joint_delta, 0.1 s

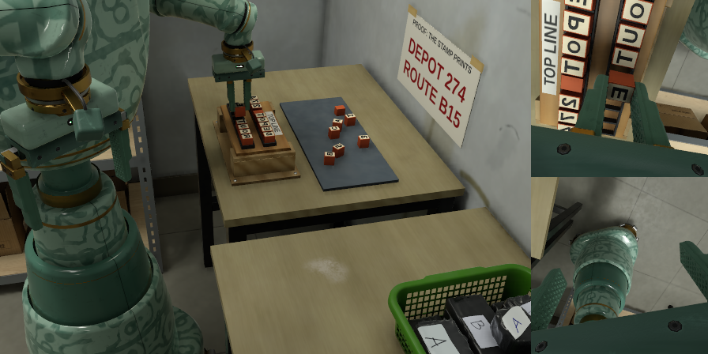R joints 102 46 -99 115 -118 103 -144, 411 -192 355, 0 0 -100, 0 -100 0, 110. L joints -48 14 29 136 66 -109 -9, 110 392 118, 2 1 -100, -59 -81 -2, 23. Torso joints 430. Base. Camera 906 -446 760, -52 61 -59, 75 66 2

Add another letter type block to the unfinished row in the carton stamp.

L505493490487475516486477
